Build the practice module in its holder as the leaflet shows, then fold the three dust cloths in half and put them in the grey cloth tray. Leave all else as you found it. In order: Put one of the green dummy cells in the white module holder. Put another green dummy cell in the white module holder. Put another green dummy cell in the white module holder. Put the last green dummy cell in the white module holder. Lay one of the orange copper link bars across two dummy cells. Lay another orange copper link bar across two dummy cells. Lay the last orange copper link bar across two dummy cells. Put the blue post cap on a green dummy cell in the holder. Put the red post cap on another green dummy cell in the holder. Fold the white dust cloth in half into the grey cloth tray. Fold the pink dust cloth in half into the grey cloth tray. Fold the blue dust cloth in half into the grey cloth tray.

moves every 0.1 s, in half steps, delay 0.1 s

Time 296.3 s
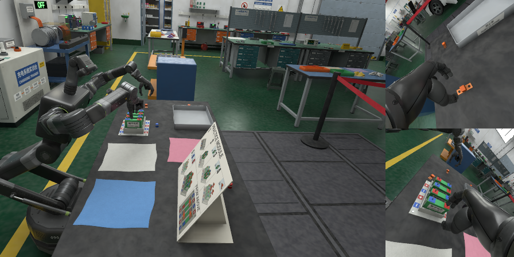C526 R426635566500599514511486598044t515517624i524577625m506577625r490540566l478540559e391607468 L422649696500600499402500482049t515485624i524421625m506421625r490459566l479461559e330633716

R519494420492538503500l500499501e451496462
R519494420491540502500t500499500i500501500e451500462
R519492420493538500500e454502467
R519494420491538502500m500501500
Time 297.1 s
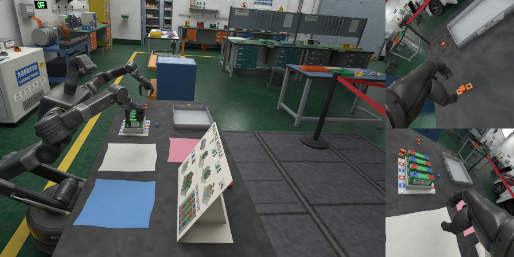C526 R434634536501600505559495581048t515516624i524578625m506579625r490540566l478539560e374608454 L422649696500600499402500482049t515485624i524421625m506421625r490459566l479461559e330633716

R516494432493532500500
R513494445494526502500
R508496458496520501500
R503496475497512500500
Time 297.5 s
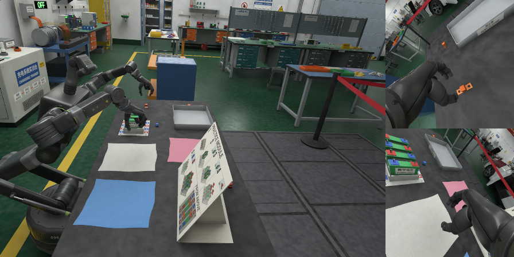C526 R437633523500600501575499566049t514515624i524579625m506579625r490540566l478539560e369611451 L422649696500600499402500482049t515485624i524421625m506421625r490459566l479461559e330633716

hold
hold
R499498498
hold
hold
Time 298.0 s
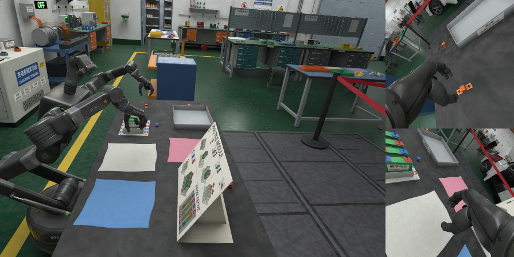C526 R438633519500600500578500562049t514515624i524579625m506579625r490540566l478539560e368611451 L422649696500600499402500482049t515485624i524421625m506421625r490459566l479461559e330633716

hold
Lt500501501i499498501m500501500
Lt501507502i498491502m499512495
Lt501517501i495483501m499526480
Lt500522499i494481499m500530462
Lt500519497i494483496m501522461
